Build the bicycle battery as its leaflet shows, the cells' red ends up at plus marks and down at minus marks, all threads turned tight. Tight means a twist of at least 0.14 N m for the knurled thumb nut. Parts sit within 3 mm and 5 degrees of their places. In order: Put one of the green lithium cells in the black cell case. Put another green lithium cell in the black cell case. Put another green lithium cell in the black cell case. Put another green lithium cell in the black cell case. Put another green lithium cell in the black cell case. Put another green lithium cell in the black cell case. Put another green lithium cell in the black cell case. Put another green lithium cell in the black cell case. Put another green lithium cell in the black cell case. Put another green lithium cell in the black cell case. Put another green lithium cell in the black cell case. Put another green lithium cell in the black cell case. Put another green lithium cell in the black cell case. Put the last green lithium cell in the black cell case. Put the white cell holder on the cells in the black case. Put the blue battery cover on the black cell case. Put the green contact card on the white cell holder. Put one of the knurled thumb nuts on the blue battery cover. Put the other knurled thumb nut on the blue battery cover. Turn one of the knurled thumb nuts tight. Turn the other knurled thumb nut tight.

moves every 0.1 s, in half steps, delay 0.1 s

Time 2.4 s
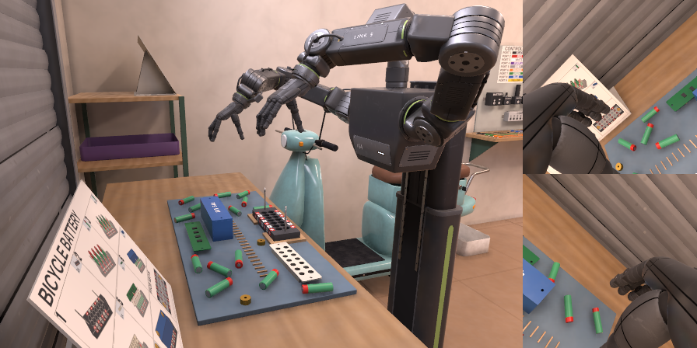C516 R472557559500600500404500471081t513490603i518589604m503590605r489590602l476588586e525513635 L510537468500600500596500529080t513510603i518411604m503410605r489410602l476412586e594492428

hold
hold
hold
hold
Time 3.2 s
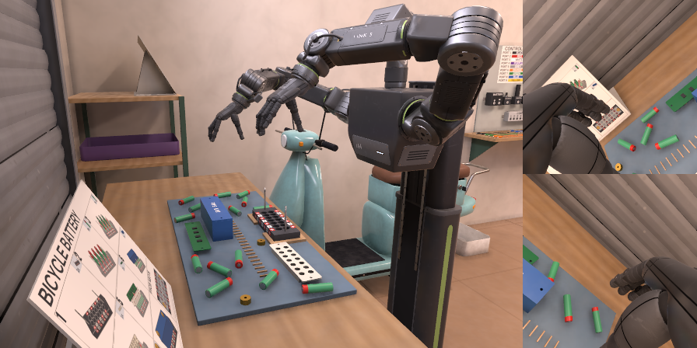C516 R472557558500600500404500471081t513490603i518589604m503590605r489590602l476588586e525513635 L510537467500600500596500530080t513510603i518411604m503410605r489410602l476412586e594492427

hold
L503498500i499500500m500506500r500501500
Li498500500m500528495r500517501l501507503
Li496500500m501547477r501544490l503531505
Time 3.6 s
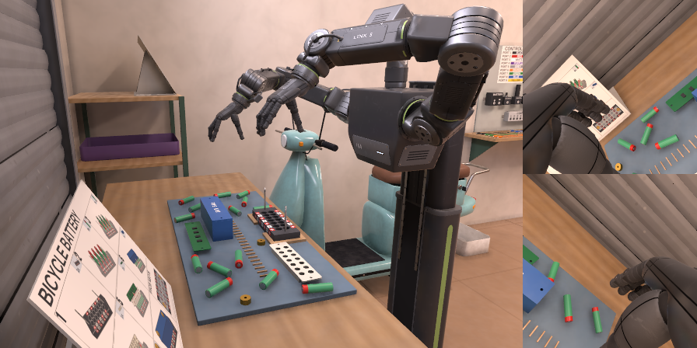C516 R472557558500600500404500471081t513490603i518589604m503590605r489590602l476588586e525513635 L510537467500600500596500530080t513510603i517411604m503421605r489415603l477414587e594492427

Li496500500m502542464r502552464l506551488
Lm502522468r502535457l505545464
Lm501506482r501511467l504521461
Lm500502493l500502477
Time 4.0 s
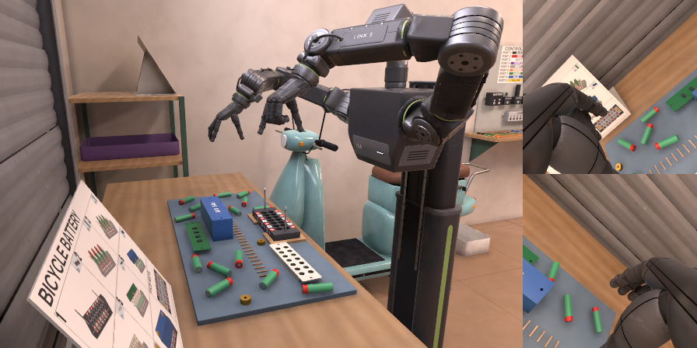C516 R472557558500600500404500471081t513490603i518589604m503590605r489590602l476588586e525513635 L510537467500600500596500530060t513511603i513412604m505463567r492466561l483469558e594492427

Lm500501495r500500496l500499495
Lr500500498l500500498
Ri499500500m500494500r500499500
Ri497500500m500472495r500483501l501493503
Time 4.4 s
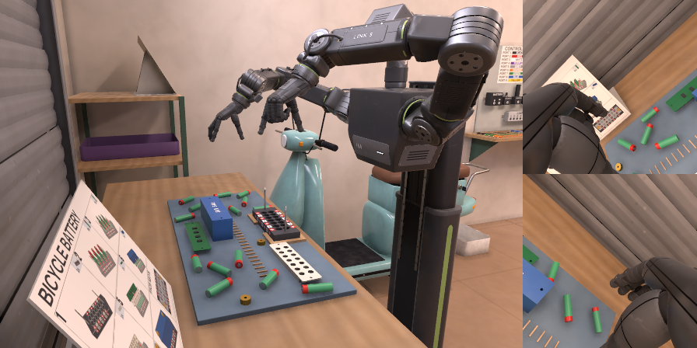C516 R472557558500600500404500471081t513490603i518589604m503588605r489590602l476588586e525513635 L510537467500600500596500530060t513511603i513412604m505464562r491466556l482467551e594492427

Ri496500500m501453477r501456489l503469505
Ri496500500m502458464r502448464l506449488
Rm502478467r502466456l505456464
Rm501493482r501488469l504479461
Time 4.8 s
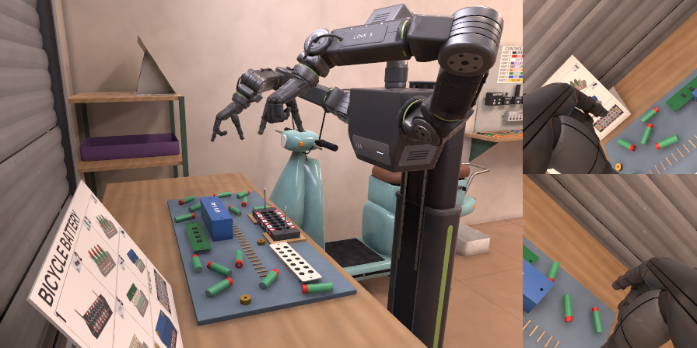C516 R472557558500600500404500471061t513490603i513589604m505538571r491534570l482535574e525513635 L510537467500600500596500530060t513511603i513412604m505464562r491466556l482467550e594492427

Rm500497493r501499487l500498477
Rm500500496r500500496l500501493
R503502500t500502501i500493502r500501497l500500498 L497502500t500497501i500503501
R512524498507508499500t500508501i500487501 L476520499490500498500t500492501i500508501
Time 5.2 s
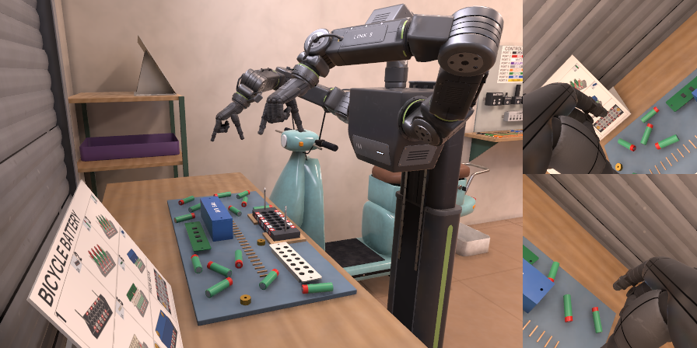C516 R472557558500600500404500471060t513490603i513587604m505537563r492534556l482533551e525513635 L510537467500600500596500530059t513510603i513413605m505464562r491466556l482467550e594492427

R519554497517514499500t500512501i500485501m500500499r500500499 L448542497482500494500t500489501i500512501
R526588494523520496500t500511501i500489500e470488452 L422576495475500492500t500488500i500510499
R529614494527522495500i500489500e462488440 L407602495475500492500t500489500i500506499
R532626494527524495500t500504499i500488500e456498430 L403618493475500495500t500488500i500506499
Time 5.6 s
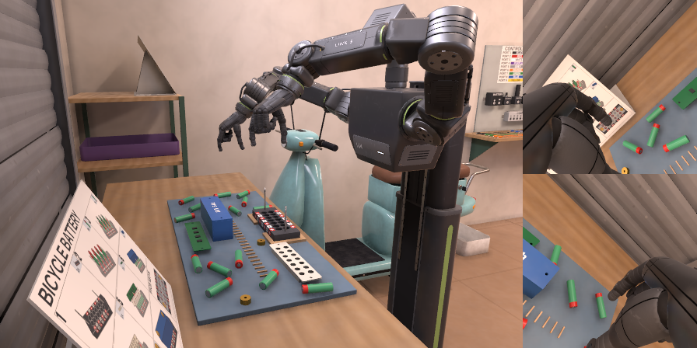C516 R476570558503599512402505481038t513503606i513570606m505537562r492534556l482533550e520511629 L499548466505599488596499530038t513496604i513427605m505464562r491466556l482467550e580492433

R535630494526522494500t500504498i500489500e452514425 L404624495475500495500t500487500i500511500
R536630496525522492500t500507499i500495500e452514412 L405626493475500495500t500489500i500512500e385570550
R533626496525522492500t500510500i500496500e454522405 L407628495475500495500t500491500i500510500e388584553
R529614497522520492500t500511500i500497500e458526407 L408628494476500497500t500497499i500504499e396604551
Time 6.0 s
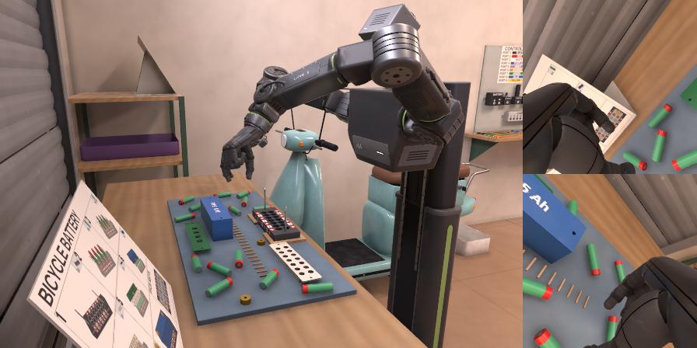C516 R481593557509596526401511496026t513510605i513560606m505537562r492534556l482533550e512514614 L482569464510596474595499530018t513482605i513439605m505464562r491466556l482467550e560502443

R522594495519516494500i500499500e469522414 L408630494476500497500t500501500i500502500e404610560
R514558498512510495500t500504499i500493498e482510439 L410630495476502497500t500501500e412622569
Rt500501500i500499500 L414630497476502497500t500494499i500507499m500500499r500500499l501500499e423644573
R504504502i500499500 L426620497476502497500t500499500i500502500m500499500r501500500l501500500e440646574
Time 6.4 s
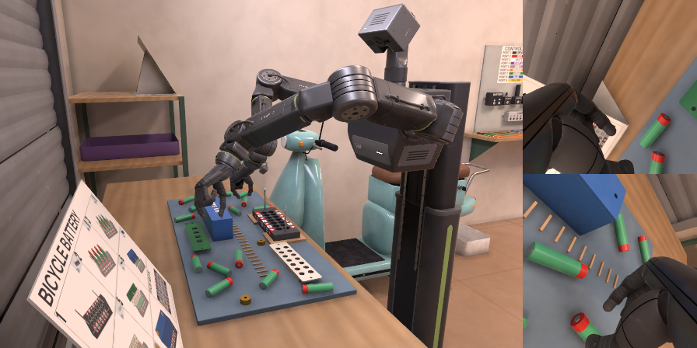C516 R484606557515593534401514505016t513518604i513555605m505537562r492534556l482533550e508516603 L465592462513591461595499530015t513481604i513442605m505464562r491466555l482467550e545522454

Rt500507499i501495499m500500499r500500499l500500499e499504498 L443604498479500497500t500497500i500503500r501500500e458636572
Rt500502500i500501500m500500501r500501500l501500500 L468568496t501491498i501508498m500500499r500500498l500499499e476594552
Rt500503500i500499500m500500501r500501500 L487532498t500500501i500499500m500500501r499500500l500499500e491548526
Rt499500501i499504501r500500501 Lt499502501m500500501
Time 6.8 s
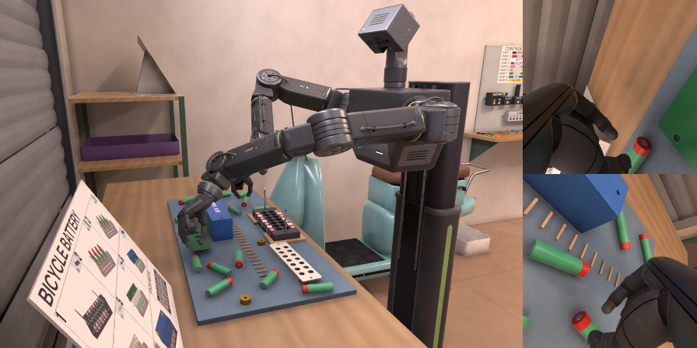C516 R484606557515593534401514505013t513521604i513555605m505536562r492534555l482533550e508516603 L457606462516587453595499530006t513474603i514448604m505463561r492466554l482467549e539540463

Lr500500501l500500501
hold
Li499499500
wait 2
L504498499
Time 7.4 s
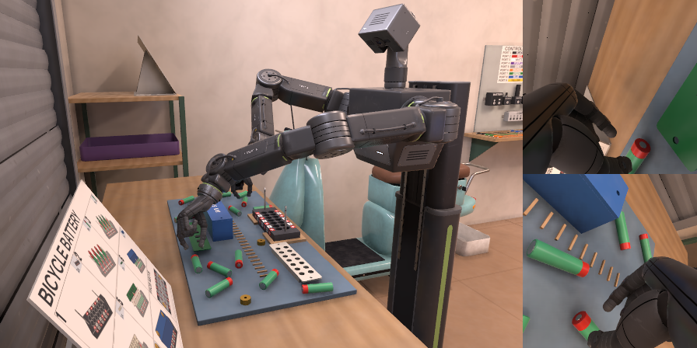C516 R484606557515593534401514505014t512521605i513558606m505537563r492534556l483533550e508516603 L457606461515587453595500530013t512479605i513443605m505463563r492466555l482467550e539540463

hold
hold
hold
R484484503483510504500 L503516497
R468472506465522508500 L503532495
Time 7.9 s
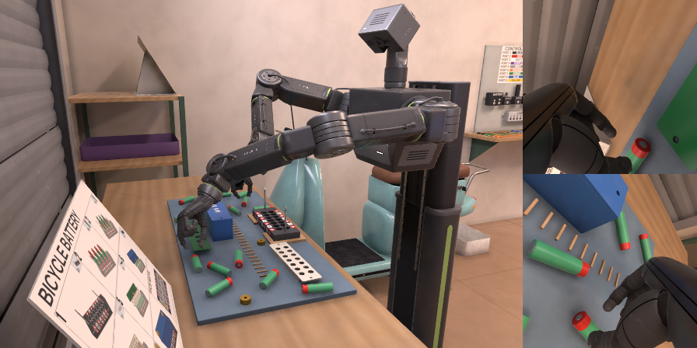C516 R483605557515594532401514505014t512521605i513558606m505537563r492534556l483533550e508516604 L457606461515587453595500530013t512479605i513443605m505463563r492466555l482467550e539540463

R449470511451530513500 L505544493
R441480513446532517500 L505542493t500496500i500502500
R435490513443534519500e521552584 L503528495497500500500t500494499i500504500
R432498513444534521500e519566573 Lt500494499i500504500
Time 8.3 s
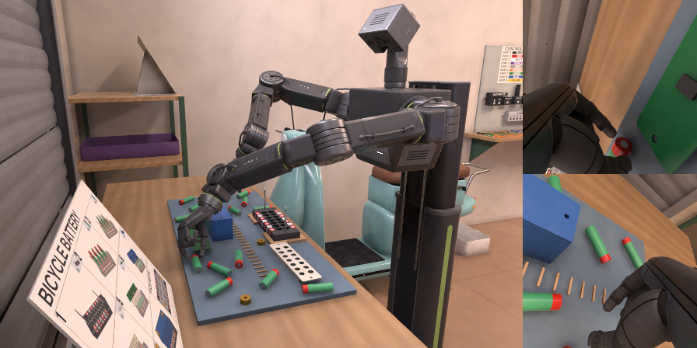C516 R473601558509600499403509520013t512521605i513558606m505537563r492534556l483533550e512520618 L457614460515587452595500530009t512476605i513444605m505463563r492466555l482467550e539545464

R432502513445534525500e520564564 Lt500495500i500504500
R434508514448534528500e516552544 L504498499501500502500t500501500i500501500
R437510512448534531500 L504498499t501495498i501507498m500500499l500500499
R437516509449534533500 L504498499500500500500t502488496i502513496m500500497r500500498l500500498
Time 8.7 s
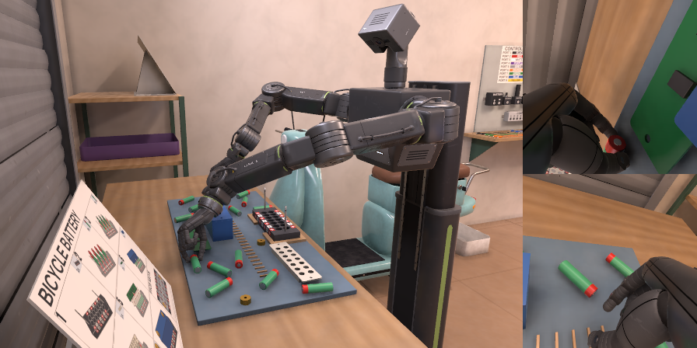C516 R460602559491594467408505538013t512521605i513558606m505537563r492534556l483533550e515529628 L457614460515586452595500530007t512474604i513446605m505463562r492466555l482467550e539545464

R444522508450534534500 Lt502482494i503517494
R451528507455532533500 L504496502503500500500m500500497r500500497l501500498
R470522505468522524500 L513478510514500504500m500500497l501500498
L526458525529500510500r500500498
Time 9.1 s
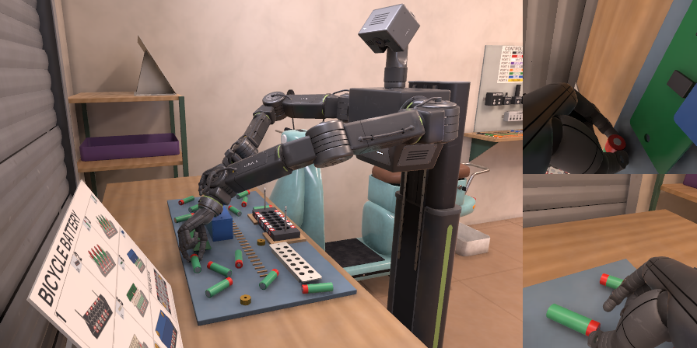C516 R450606560468579448416501554013t512521605i513558606m505537563r492534556l483533550e517539630 L458613461515587454595500530004t512473604i513448605m505463558r492466552l482467547e540544463

R500502497495504507500e499510498 L548440548546500514500m500500497r500500498l500500498e533440415
L568432574557500518500r500500498
L580432592565500518500
R503498500 L585436598568500519500m500500498r500500498l500499498
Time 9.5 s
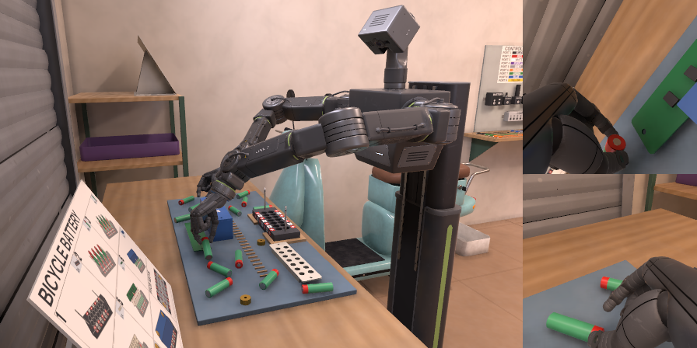C516 R450606560465577447417500555013t512521605i513558606m505537563r492534556l483533550e517541630 L467603473505598482596501530004t512473604i514448605m505463556r492467550l482467546e547535447

L587442600568500519500e556490424
Re500506500 L586446602568500519500e553504432
L588448604568500519500m500499498r500499499l500499499e549512446
L589452605568500519500
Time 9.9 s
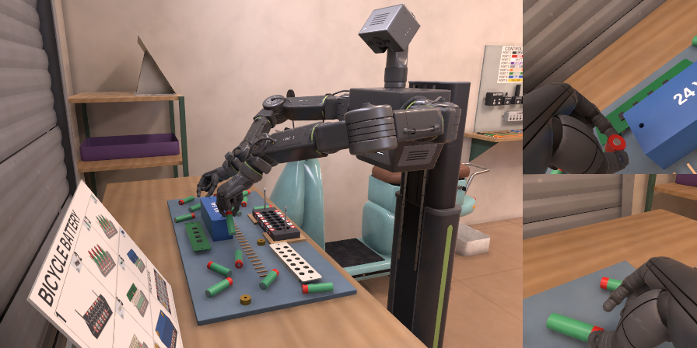C516 R450606560465577447417500555013t512521605i513558606m505537563r492534556l483533550e517541630 L481594492492597521595501530005t512473604i514448605m505463554r492466548l482465544e557534434

L589454605568502519500
L589458605568502519500
L588464607569502520500t503484494r499499499l500500499
L585468604569502520500
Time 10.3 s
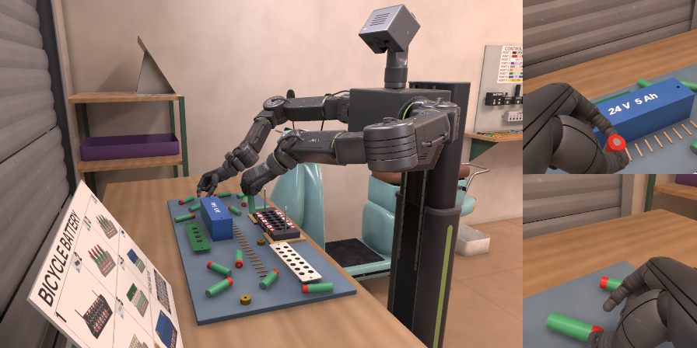C516 R450606560464577447417500555013t512521605i513558606m505537563r492534556l483533550e517542631 L495586512482580557595501530005t512472604i514448605m505462552r492465548l482465543e564543428

L575480591568502519500e533600496
L562488573561500517500e534600503
L540496545542500512500e528574505
L521498522522500508500e517542504
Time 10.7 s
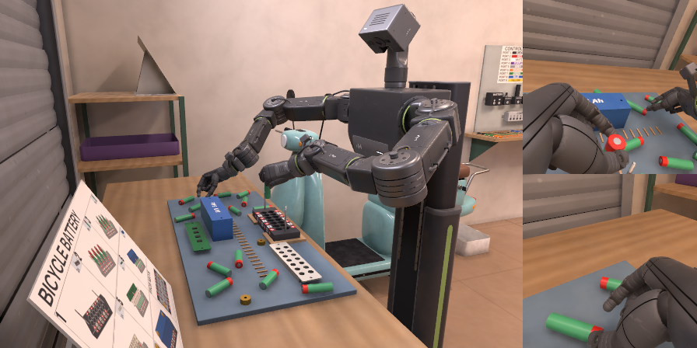C516 R450606560464577447417500555013t512521605i513558606m505537563r492534556l483533550e517541630 L506582526475554581596500530005t513472604i513447605m505462552r491465547l482465543e569559429

hold
Lt501489497i501511497r500499500
Lt501494498i500507498
hold
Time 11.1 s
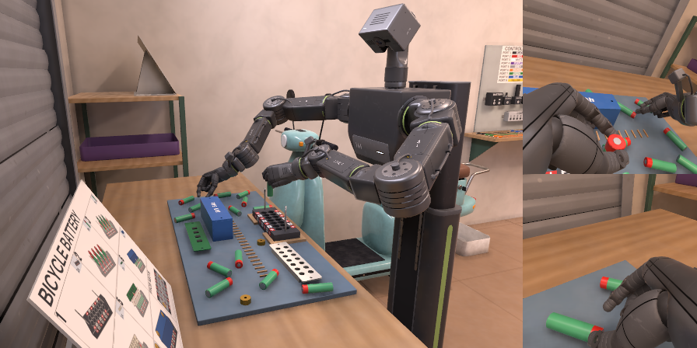C516 R450607560464577447417500555013t512521605i513558606m505537563r492534556l483533550e517541630 L507582527474550583596500529005t513473604i513447605m505462552r491464547l482465543e570561429

Lm500500501
Li501507498l500500501
R503496500
hold
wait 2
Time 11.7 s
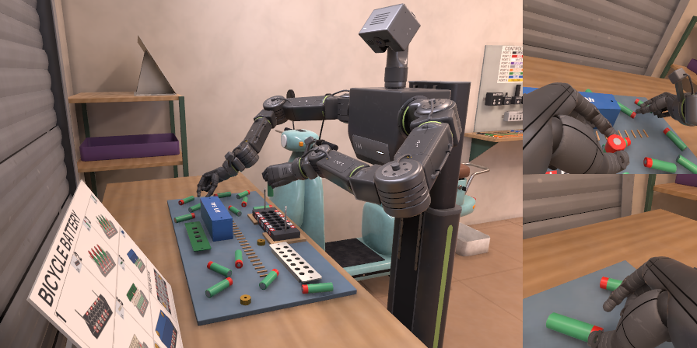C516 R450606560464577447417500555013t512521605i513558606m505537563r492534556l483533550e517541631 L507582527474550583596500529006t513473604i513447605m505462553r491464547l481465543e570561429

R499514496 L504508502498500501500
R498530491 L507518505497500503500
R497542490e494538484 L507534505497500503500
R498540491t501505500i500496500 L504544502
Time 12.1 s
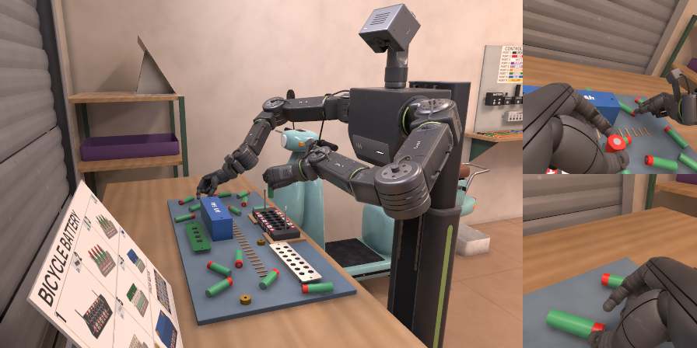C516 R449610559465577447417500555013t512521605i513558606m505537563r492534556l483533550e516544629 L507585528474551582596502529006t513473604i513447605m505462553r491464547l481465543e570563429

R499526496498500501500t500507500i500494500 L503552500
Rt500507500i500494500 L503554500
Rt500506500i501494500 L504548499e511526507
Rt501507498i501493498m500500499r500500499l500500499 L504540499t500495499i501506499e507516505
